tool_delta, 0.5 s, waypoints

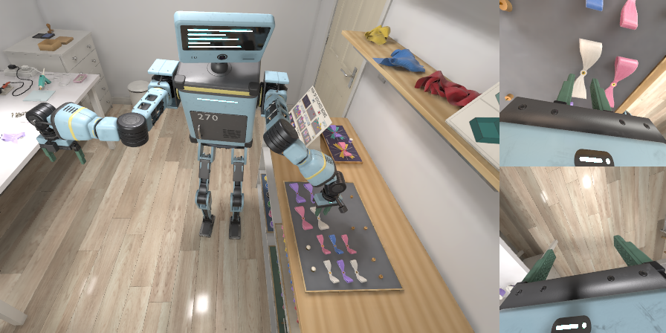R -682 742 756, 0 100 0, 100 0 -4, 110. L 401 918 683, 0 100 1, -98 0 -21, 30. Base. Camera 969, 6 69 72, 100 -8 0

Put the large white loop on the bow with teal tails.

R500500500 L503502532500500500500 B500500500
